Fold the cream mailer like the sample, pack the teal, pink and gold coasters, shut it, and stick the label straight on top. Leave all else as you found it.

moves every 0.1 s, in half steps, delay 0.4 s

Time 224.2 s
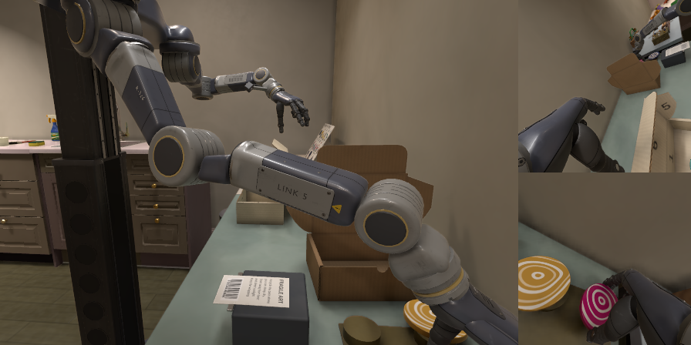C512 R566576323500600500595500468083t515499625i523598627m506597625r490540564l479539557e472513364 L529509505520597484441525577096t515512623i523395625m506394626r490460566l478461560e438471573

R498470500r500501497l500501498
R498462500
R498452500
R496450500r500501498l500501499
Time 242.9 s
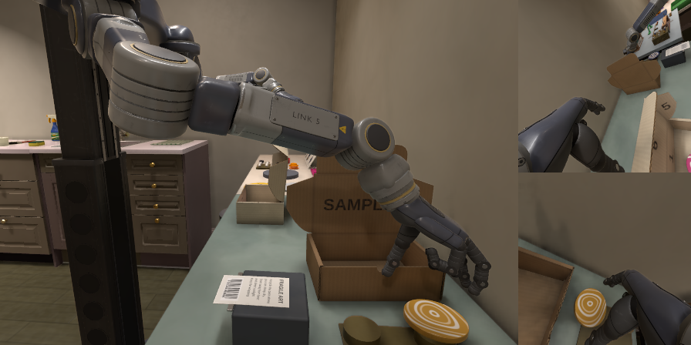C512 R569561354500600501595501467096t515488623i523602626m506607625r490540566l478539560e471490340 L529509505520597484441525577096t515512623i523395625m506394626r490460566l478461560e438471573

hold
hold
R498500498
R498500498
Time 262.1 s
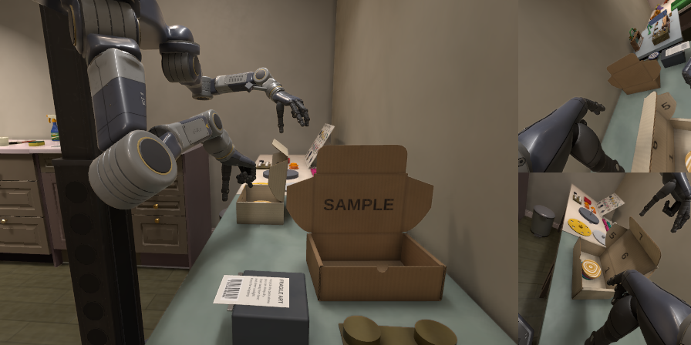C512 R485553456506599508559490580072t515488623i515606624m506544574r490540566l479539559e455516353 L529509505520597484441525577096t515512623i523395625m506394626r490460566l478461560e438471573

R503500486 B497505500
R505500484 B497507500
R507500484 B496507499
R507500484 B495508499
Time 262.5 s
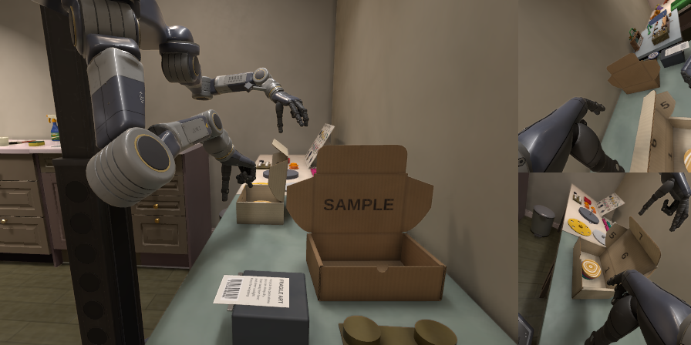C512 R484553456506599508559490580072t515488623i515606624m506544574r490540566l479539559e454515353 L528509506520597484441525577096t515512623i523395625m506394626r490460566l478461560e437471575

R505498482 B495508500
R506498478 B495509500
R508500477 B494510500
R510500475 B493511500
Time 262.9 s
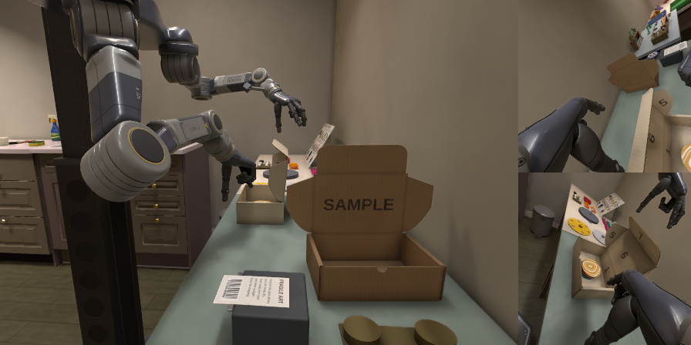C512 R485553456506599508559490580072t515488623i515606624m506544574r490540566l479539559e453513353 L527509509520597483441525577096t515512623i523395625m506394626r490460566l478461560e436471577

R510500475 B493511500
R510498475 B493512499
R510500473 B493512499
R512500473 B493513500
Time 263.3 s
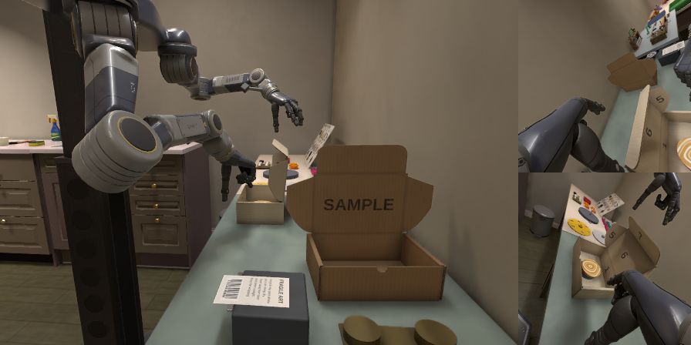C512 R484553455506599508559490580072t515488623i515606624m506544574r490540566l479539559e450509353 L525509513520597484441525577096t515512623i523395625m506394626r490460566l478461560e434471581

R512500471 B492513500
R512500469 B492514499
R510498471 B492514499
R512498469 B491514500
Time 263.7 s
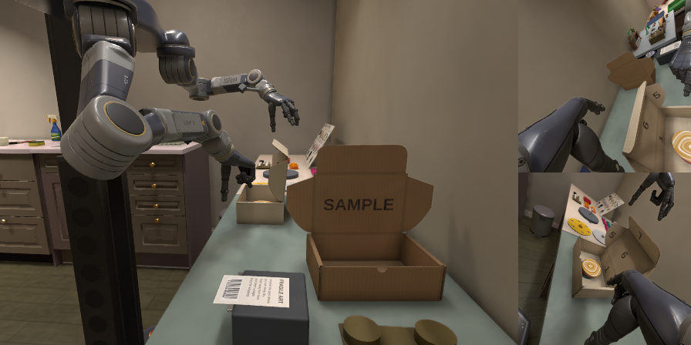C512 R484553455506599508559490580072t515488623i515606624m506544574r490540566l479539559e446503354 L521509519520597483441525577096t515512623i523395625m506394626r490460566l478461560e431471588

R514500469 B491514500
R512500467 B491514500
R512500467500498500500 B491515499
R514500467 B491515499
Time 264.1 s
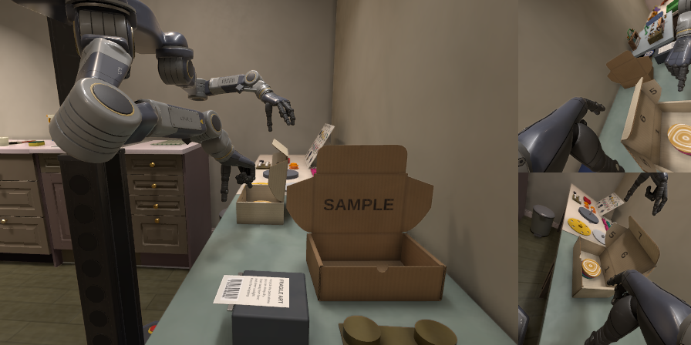C512 R484553455506599508559490580072t515488623i515606624m506544574r490540566l479539559e443499354 L519509524520597483441525577096t515512623i523395625m506394626r490460566l478461560e429471592

R514498469 B492515499
R512498469 B492515500
R512500469 B491515500
R512500469 B491514500
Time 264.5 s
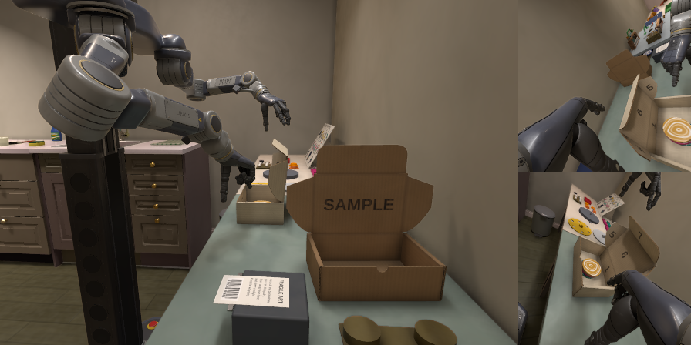C512 R484553454506599508558490581072t515488623i515606624m506544574r490540566l479539559e439491356 L515509531520597483441525577096t515512623i523395625m506394626r490460566l478461560e426471599

R512500469 B491514499
R512498469 B492514499
R512500471 B492514500
R512500473 B492513500
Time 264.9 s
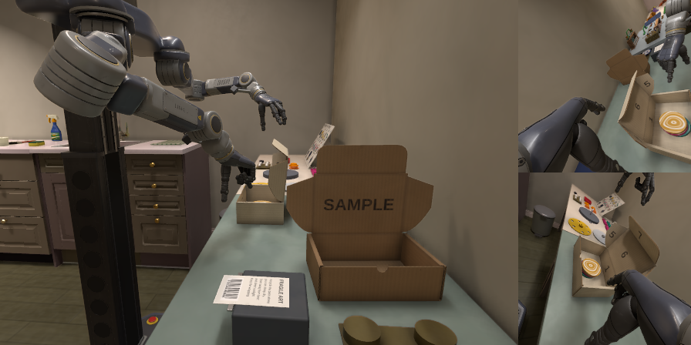C512 R484553454506599508558490580072t515488623i515606624m506544574r490540566l479539559e436482360 L512509537520597483441525577096t515512623i523395625m506394626r490460566l478461560e422471606

R512500473 B492513500
R510498473 B492512499
R508498473 B493512499
R510500475 B493511500
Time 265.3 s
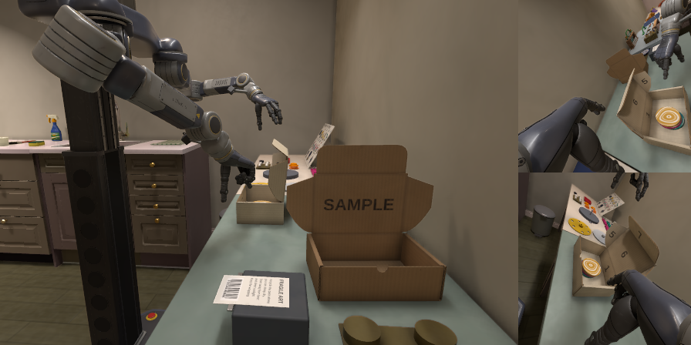C512 R484553454506599508558490580072t515488623i515606624m506544574r490540566l479539559e435471365 L509509544520597483441525577096t515512623i523395625m506394626r490460566l478461560e419471613

R510500477 B494511500
R508500479 B494510500
R508500479 B494510499
R507500480 B494509500
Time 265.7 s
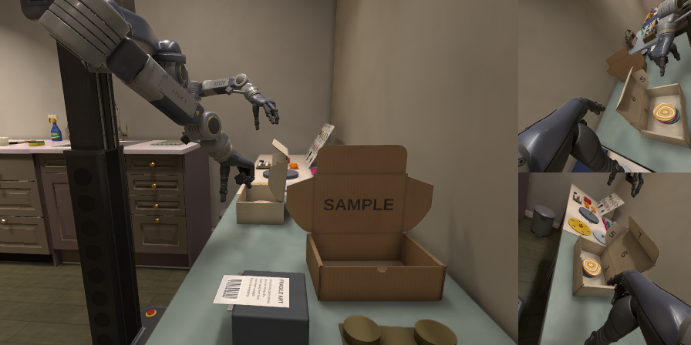C512 R484553453506599508559490580072t515488623i515606624m506544574r490540566l479539559e435463370 L506509549520597483442525577096t515512623i523395625m506394626r490460566l478461560e417471617

R505498482 B495508500
R505498484 B496507500
R505500486 B496507500
R505500486 B497506500
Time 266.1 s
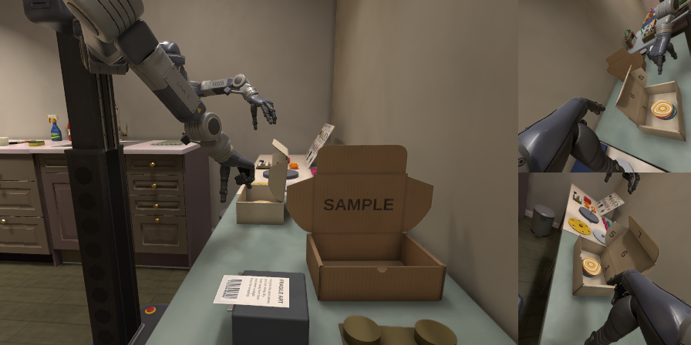C512 R484553453506599508559490580072t515488623i515606624m506544574r490540566l479539559e438452377 L504509553520597483442525577096t515512623i523395625m506394626r490460566l478461560e414471622

R503498490 B497505500
R503500490 B498504499
R501500492 B498503500
Re502498502 B499502500
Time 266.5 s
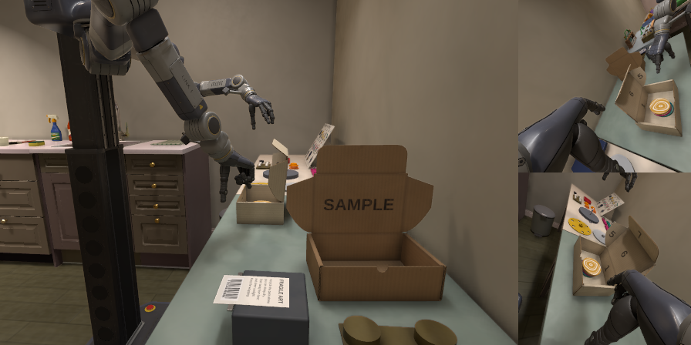C512 R484553453506599508559490580072t515488623i515606624m506544574r490540566l479539559e443443387 L502509557520597483442525577096t515512623i523395625m506394626r490460566l478461560e412471626

R498498498
R498500498
hold
hold
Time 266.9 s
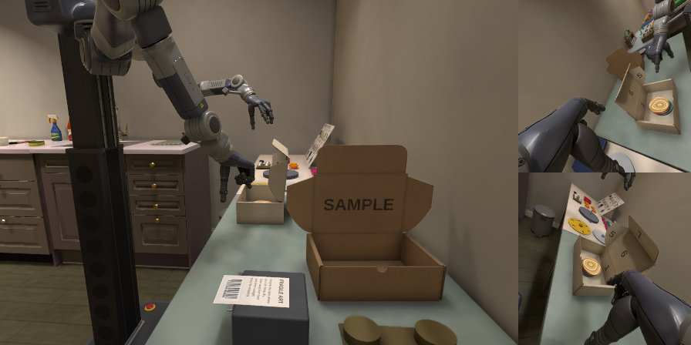C512 R484553453506599508559490580072t515488623i515606624m506544574r490540566l479539559e444441390 L501509558520597483442525577096t515512623i523395625m506394626r490460566l478461560e412471628

hold
hold
hold
hold
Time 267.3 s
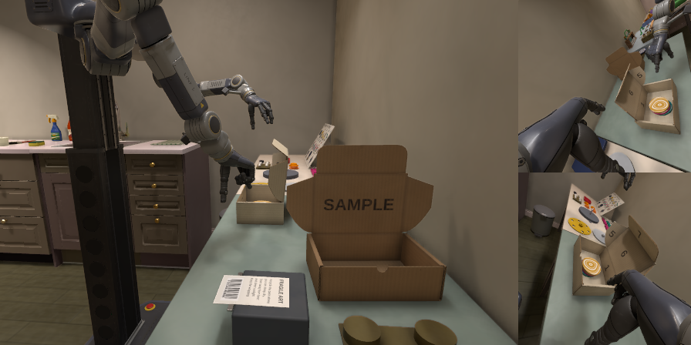C512 R484553453506599508559490580072t515488623i515606624m506544574r490540566l479539559e444441390 L502509558520597483442525577096t515512623i523395625m506394626r490460566l478461560e412471628

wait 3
L498500500
L498502500
L498504500
Re500500502 L498504500e502506500
hold
L496500498
hold
L498500500
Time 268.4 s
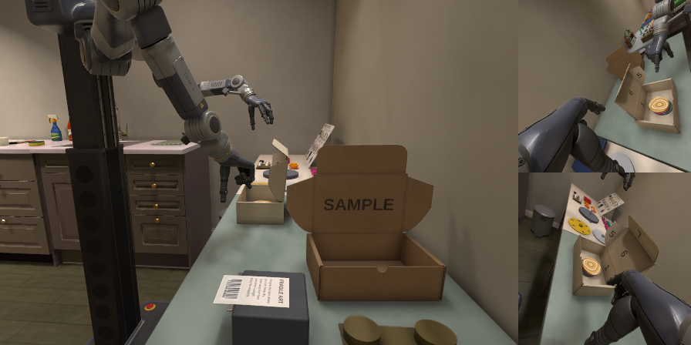C512 R484553453506599508559490580072t515488623i515606624m506544574r490540566l479539559e443441390 L502510558520597483442525577096t515512623i523395625m506394626r490460566l478461560e412472628

hold
hold
hold
hold
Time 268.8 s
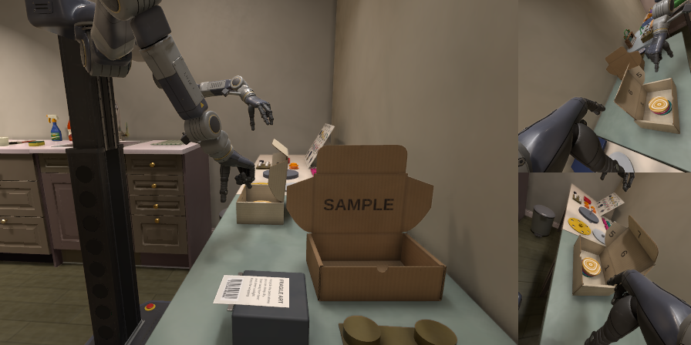C512 R484553453506599508559490580072t515488623i515606624m506544574r490540566l479539559e443441390 L501510558520597483442525577096t515512623i523395625m506394626r490460566l478461560e412472628

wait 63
R498500498500502500500
R500502496500506500500
R505506490502516504500
R507510484505526508500e468538472
R505510480507534511500e453554460
R501508480511538517500e431568457 Le504500500
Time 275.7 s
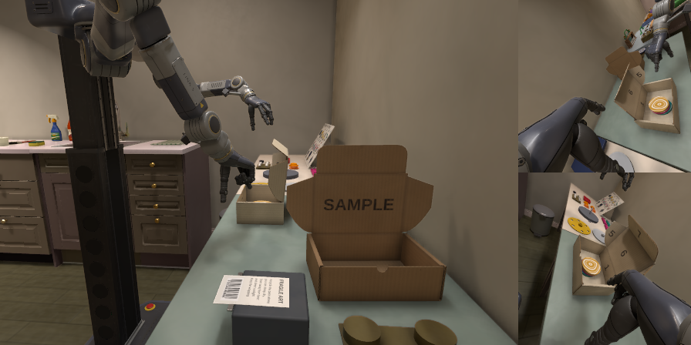C512 R484553453506599508560490580072t515488623i515606624m506544574r490540566l479539559e443442389 L502510558520597483442525577096t515512623i523395625m506394626r490460566l478461560e412472628

R493500483518538521500e415580458
R489488491528536524500e400586465
R488472499536530523500e395590478
R491452507545524517500
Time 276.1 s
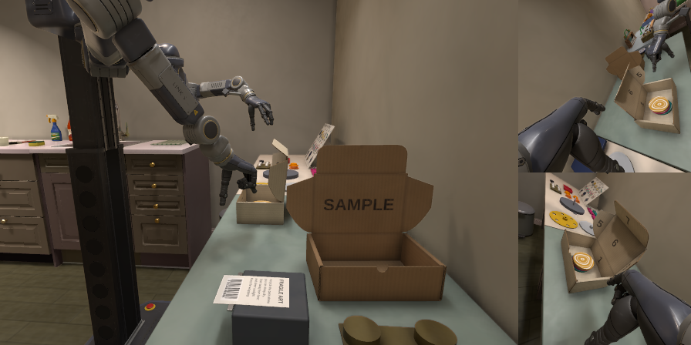C512 R485555449499599513578493562072t515488623i515606624m506544574r490540566l479539559e431454381 L502510558520597483442525577096t515512623i523395625m506394626r490460566l478461560e412472628

R497434510547516510500
R500424506548510502500e415578516
R500422500545508493500e428562521
R500432494535506491500
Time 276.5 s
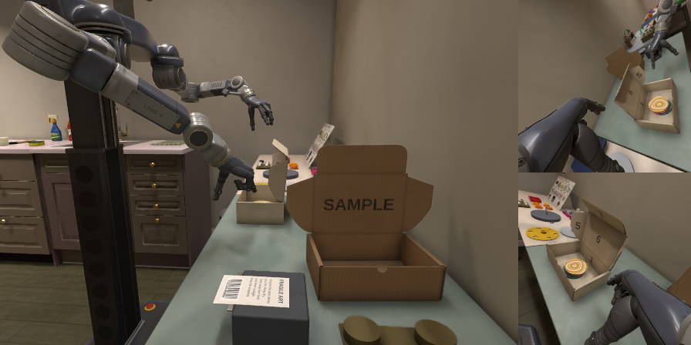C512 R483549450489591540591493540072t515488623i515606624m506544574r490540566l479539559e409472375 L501510558520597483442525577096t515512623i523395625m506394626r490460566l478461560e412472628

R500452494523502492500
R500476496512500495500
R500492500
hold
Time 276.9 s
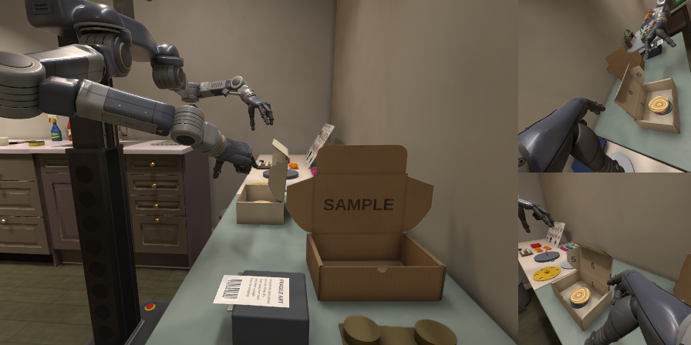C512 R484533451495574567593479530072t515488623i515606624m506544574r490540566l479539559e392486379 L501510558520597483442525577096t515512623i523395625m506394626r490460566l478461560e412472628

hold
hold
hold
hold
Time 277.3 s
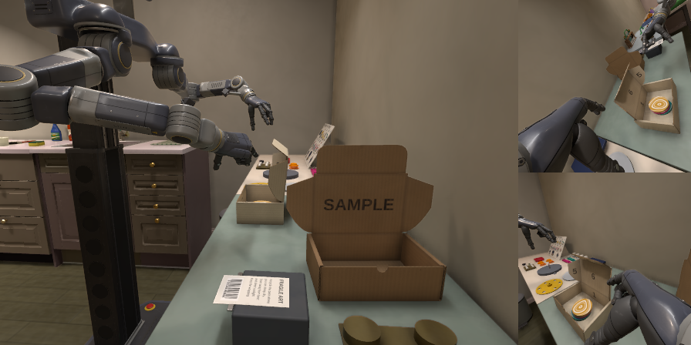C512 R484529451496571571593476529072t515488623i515606624m506544574r490540566l479539559e390489381 L502510558520597483442525577096t515512623i523395625m506394626r490460566l478461560e412472628

hold
R498506500e502502498 L498506500e502508500
R498518500e502516498 L498520500e502522500
R498534500e500534500 L498534500e500536500
R498546500e500546502 L498546500e500544500
R498550500e500548502 L498548500e500546500
R498546500e500546502 L498546500e500546500
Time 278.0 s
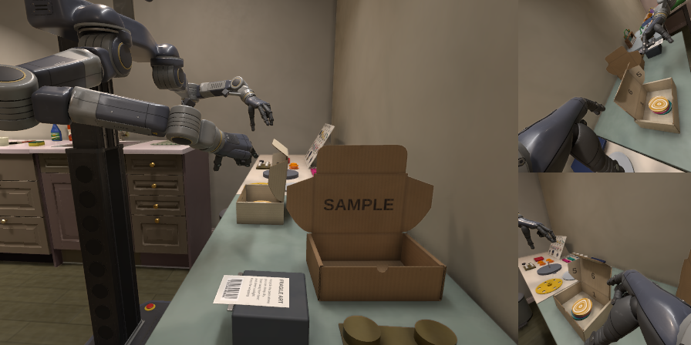C512 R484530451496571571593476529072t515488623i515606624m506544574r490540566l479539559e390489380 L501511558520597483442525577096t515512623i523395625m506394626r490460566l478461560e412473628

R498538500e500540500 L498538500e500540500
R498536500e500536498 L498536500e500538500
R498532500e502534498 L498530500e502534500
R498520500e502524496 L498520500e502526502
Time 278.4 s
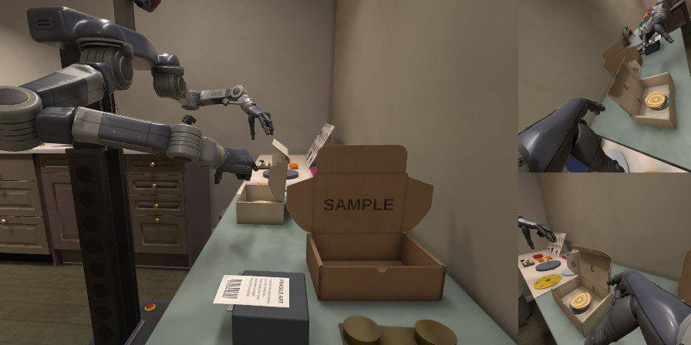C512 R484542451496571571593476529072t515488623i515606624m506544574r490540566l479539559e390500381 L502523558520597483442525577096t515512623i523395625m506394626r490460566l478461560e412484628

hold
hold
hold
hold
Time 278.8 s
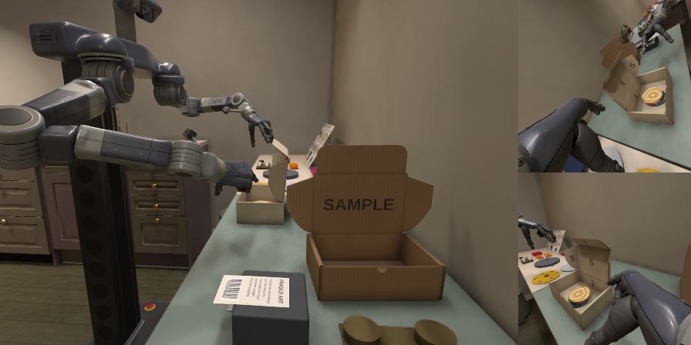C512 R484548451496571571593476529072t515488623i515606624m506544574r490540566l479539559e390506381 L502529558520597483442525577096t515512623i523395625m506394626r490460566l478461560e412490628

hold
hold
hold
hold
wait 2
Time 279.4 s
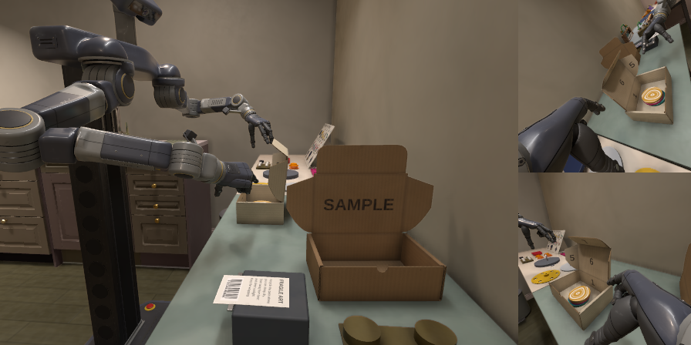C512 R484548451496571571593476529072t515488623i515606624m506544574r490540566l479539559e391507380 L502529558520597483442525577096t515512623i523395625m506394626r490460566l478461560e412492628

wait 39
R524492500t500509501i500496501 L515506491489496509500t500490502i500505501m500504500
R550486500t500516502i500488502 L533512482479490518500t500482502i500513501m500512500
R562486499t500515501 L544516479474488522500
R564486497t500512500i500486500e563492495 L544516479474490522500t500488500m500511500
R560484496t500511500i500489500e560490496 L542514479472490522500t500489500i500507499m500512500e547524485
R558482498t500513500i500489500e558492500 L540514479472488520500t500487500i500510500m500512500
R558482498t500513500i500488500e558492504 L540514481474488520500t500488500i500511500m500512500
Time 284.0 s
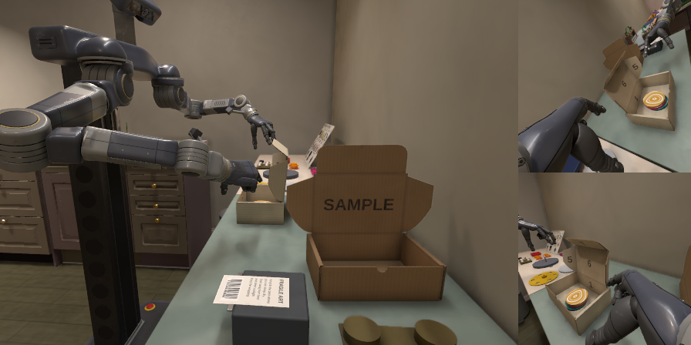C512 R491547451496571571593476529056t515499625i515597625m506544574r490540566l479539559e399507380 L506531555512596474436527572082t515500625i523405627m506401626r490460566l478461560e419495626

R560484498i500488500 L540514481474488522500t500496500i500511500m500512500
R560486500t500501500i500497500r500501500 L540516479474488522500t500498500i500510500m500505500
R558488504500502500500t501507499i501492499m500500498r500501498l500500499 L540518477474488520500t500498500i500505500m500506500
R551490512t500498500i500498500m501500500r500501500l500499500 L540516473474488520500t500498499m500502499
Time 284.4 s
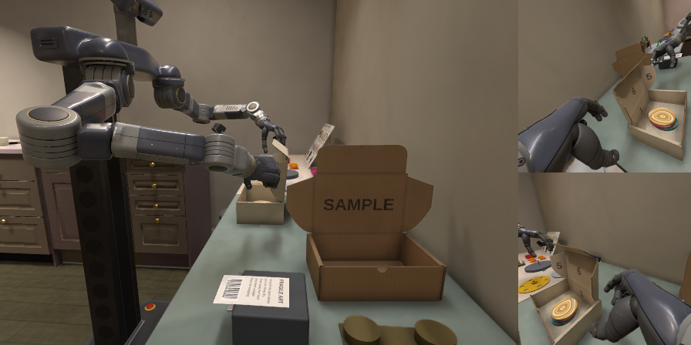C512 R505544450496571571593476529034t515514625i515583626m506544574r490540566l479539559e413505380 L515535550499590456426529560055t515485625i523416626m506416626r490460566l478461560e429501623

R547492522t500505499i500491499m500500499r500500499l500500499e553492516 L541516465476490520500t501489498i500505499m500508498r500500498l501499498
R544498531t499499500i499501500m500500501r500500501l500500501e553490518 L540514451485494513500t500497499i500503499m500502499r500500499l501500500
R537502537 L536512443494496506500t501489498i500507499m500505499r500500498l501500498
R520502526t500498500 L521506459t500504501i500498500m500498501r500500501l500500501e532500480
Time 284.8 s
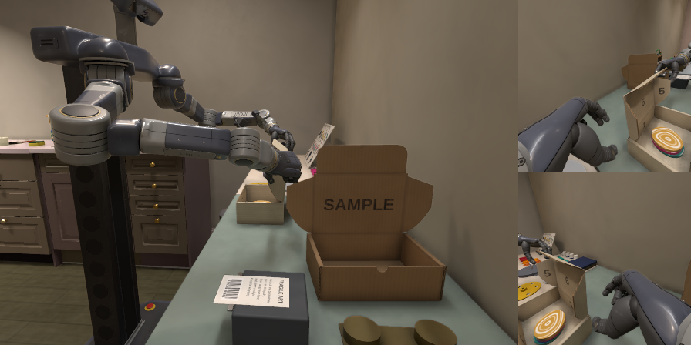C512 R517541450496571571593476529025t515520625i515575625m506544574r490540566l479539559e422505382 L523537546491580441417527549042t515482625i523426626m506424626r490460566l478461560e435506619

Lt500505501e513496493
L496496500500500498500
hold
hold
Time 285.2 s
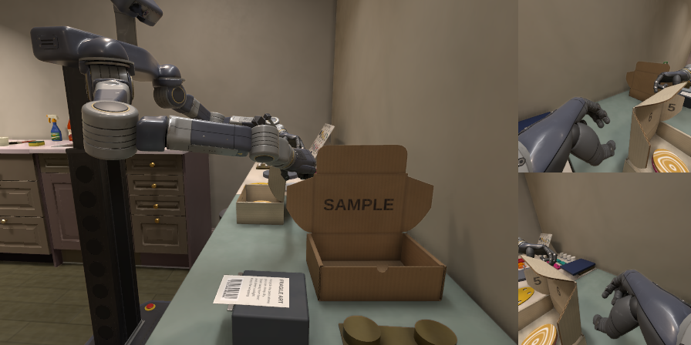C512 R527541457496571571593476529021t515522624i515572625m506544574r490541566l479539559e433503385 L532541535486571431412523542030t515474623i523430625m506429624r490460565l479461559e445510612

hold
L500500500
hold
R498498502
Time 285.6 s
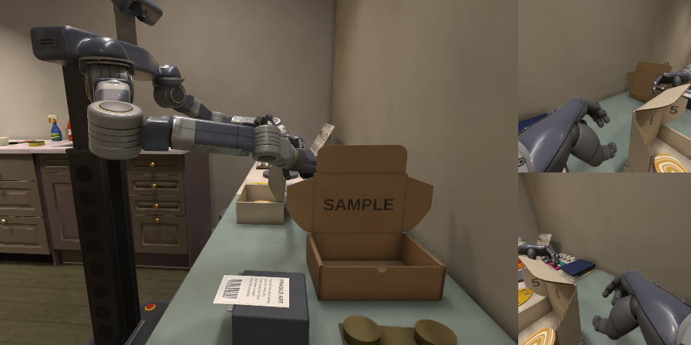C512 R527541458496571571593476529023t515520624i515573625m506544574r490541566l479539560e433503386 L533541533486571431412524542036t515479624i523427625m506428625r490460566l479461560e446509611

L498498500
hold
hold
R489498509 L489498491
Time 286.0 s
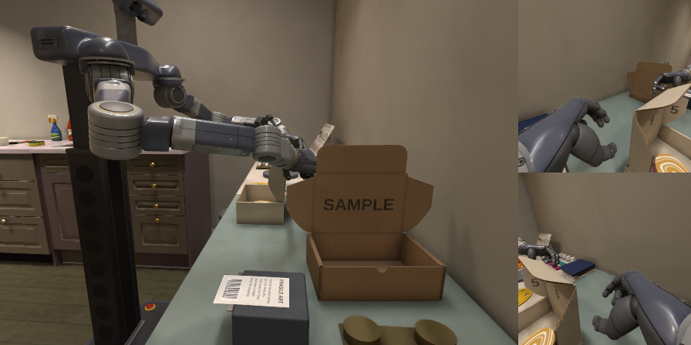C512 R528541458496571571593476529023t515520624i515573625m506544574r490541566l479539560e433503386 L533541533486571431412524542037t515479624i523427625m506428625r490460566l479461560e446510611

R478496520500500498500 L477496482500500498500
R474496524 L471496480
R474496524 L471496480
R476496522 L473496480
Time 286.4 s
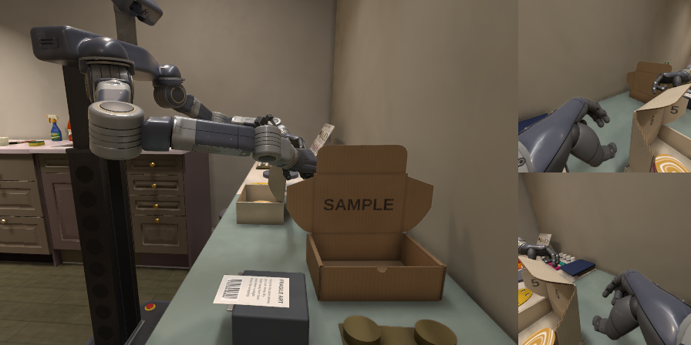C512 R527541459496571571593476529023t515520624i515573625m506544574r490541566l479539560e433503386 L533541533486571431412524542037t515479624i523427625m506427625r490460566l479461560e446510611

R478496522 L475498482e496496506
R482498523 L479498480e498494506
R486498523 L484496479e502496502
R490498525 L486498475e506498496
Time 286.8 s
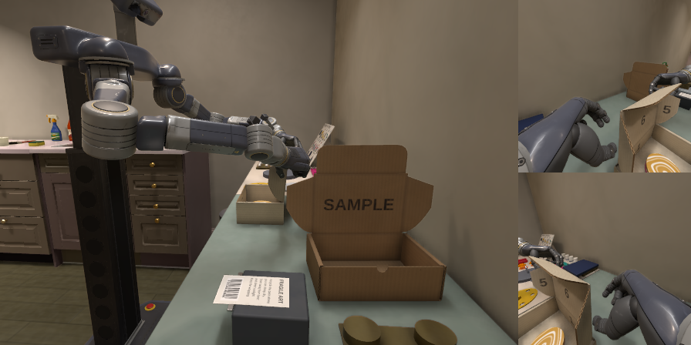C512 R522540464497571571593475529023t515520624i515573625m506544574r490541566l479539560e431503385 L527540528487571431413525542037t515479624i523427625m506427625r490460566l479461560e443510613

R492498527500500496500 L488498475498502498500e504502496
R480502521503500486500t501500501 L479502484495502488500e482524497
R467504510504498476500t502501501 L466504495494502475500
R462502503502498470500 L460504501492502469500t501499500
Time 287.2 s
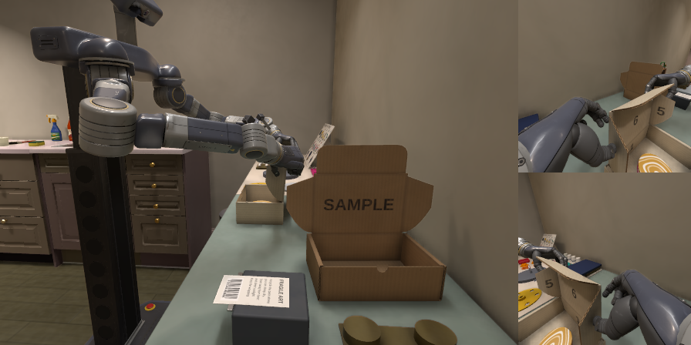C512 R520540468497571571593475529023t514520624i515573625m506544574r490541566l479539560e431502384 L524540524487571431412525542037t514480624i523427625m506427625r490460566l479461560e443509614

R462504503502498468500e437576517 L462504503490502469500
R464508503505496466500t502500500e434586531 L464508503490504467500
R466514503505494466500 L466512503492504467500
R466516503503496466500t502499500 L466514501492504467500t502500500
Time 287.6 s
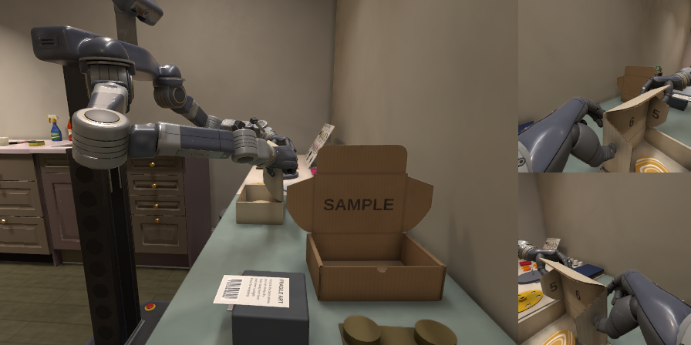C512 R515540471505569572589464529022t514521625i515573625m506544574r490541566l479539560e427507384 L519541522494570429417536542037t514480624i523427625m506427625r490460566l479461560e438514613

R466516503503496466500 L466516501492506467500t502500501
R470516504502494468500 L470516502492506469500i501502501e454548450
R476516502502494472500t501499500 L474518502494506473500
R478518502502494476500t501499500 L478520500494506475500
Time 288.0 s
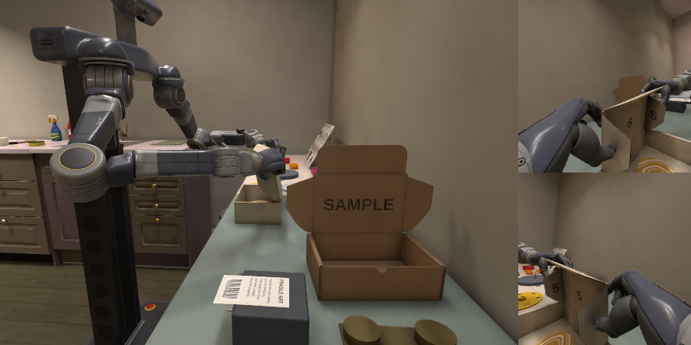C512 R508543472522564574574440530022t515522624i515573625m506544574r490541566l479539560e408529394 L512543523511564424431560541037t515479624i523426625m506427625r490460566l479461560e419533605

R478520500502494476500 L478520500494506475500i500503500
R478520502502494474500e481526543 L478520500496506476500t500501500i499504499
R480518501500494476500t500499500 L478520500498506476500
R484516499491486481500 L484518503505514480500
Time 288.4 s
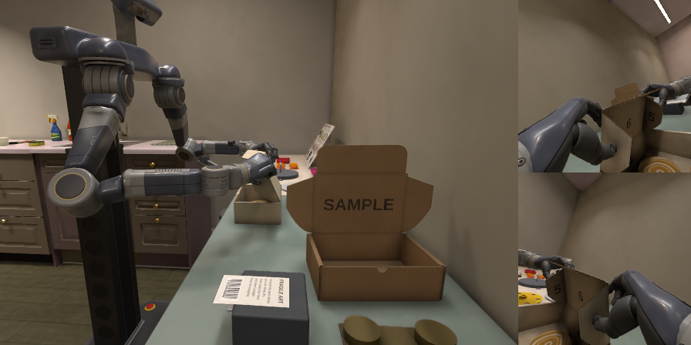C512 R503546472532556576558424531022t516521624i515573625m506544574r490541566l479539560e398541407 L506546523521556420448576539037t516479625i524425626m506427625r490460566l479461560e410542594

R488512497485478485500 L490514505513522483500i500504499
R492512497481474489500 L494512506517526485500t500500499
R494510498481474489500t500501500 L494512506519526485500t499500499e547472540
R492508497481474487500 L494512506519526483500e547470538
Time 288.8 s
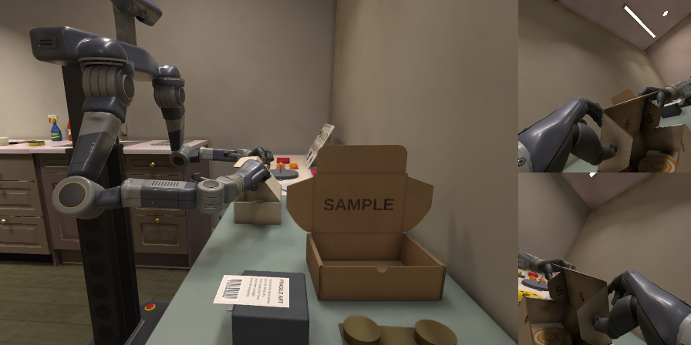C512 R499549472537551578541416535023t516520624i515573625m506544574r490541566l479539560e396545413 L502549523525551418464584541038t516479625i524426626m506427625r490460566l479461560e408546588

R490508497479476486500t499501500 L494510506519524483500i499505499
R492508497477476490500 L494510506521524488500i499506499
R494508498477478492500 L496510506523524490500
R494508500477478492500 L496510504523522490500
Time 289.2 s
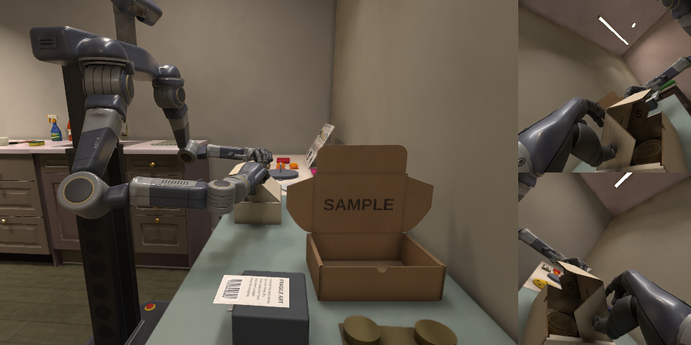C512 R497552471528558576527419552023t516520624i515573625m506544574r490541566l479539560e402542408 L501551524517558420481581555038t515480624i524425625m506427625r490460566l479461560e415543593

R494508500477478492500e542464469 L496510504525522488500i500506499
R494508500474478494500 L494510504525522488500
R494508500474478494500 L494510502523522490500
R494514502480482493500 L492514499519520489500e533472510
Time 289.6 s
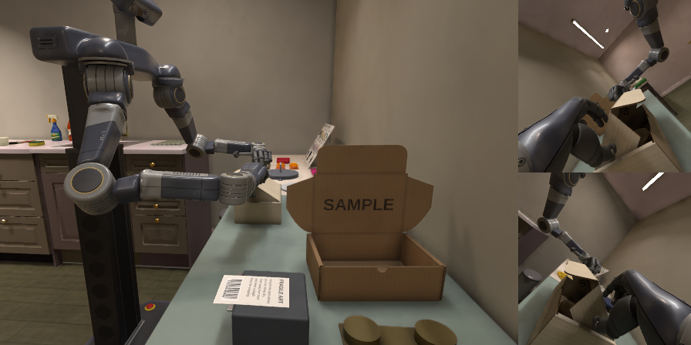C512 R496554471520569570511427568023t515520624i515573625m506544574r490541566l479539560e411536401 L500554525509568428500573569038t515480624i524426625m506427625r490460566l479461560e424537599

R492518501485484491500 L492518501515516489500e523480508
R490520501487486489500 L492522501513514489500i500504500e518488503
R494516502489488491500 L494516502511514489500e518488501
R506486494492492495500 L506488506507508492500i500503500
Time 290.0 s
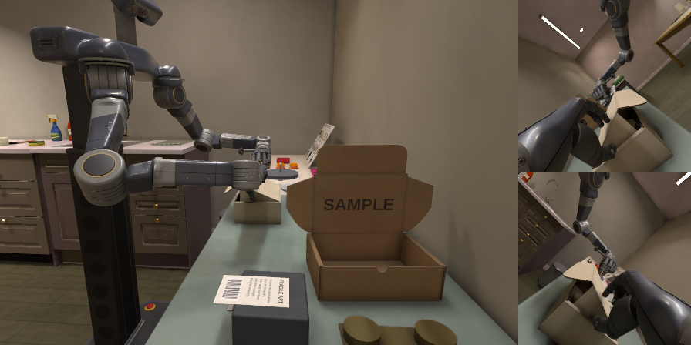C512 R495557470513580558493442581023t515520624i515573625m506544574r490541566l479539560e421528395 L499557526505580440519558579037t515480624i524428625m506427625r490460566l479461560e434529604

R517456483 L519458513i500502500
R520442475 L525442520
R520446473e519468485 L522446522i500499500
R511466485 L513466513
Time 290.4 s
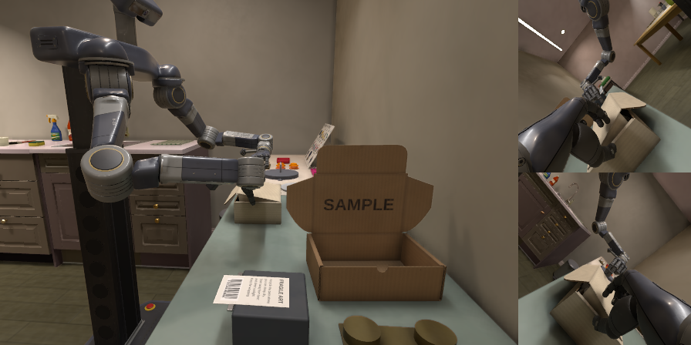C512 R494560470513584553483449585023t515520624i515573625m506544574r490541566l479539560e423526395 L498560526505584446530550581036t515480624i524430625m506427625r490460566l479461560e437527604

R502488496 L504486504i500497500
hold
hold
Li500498500
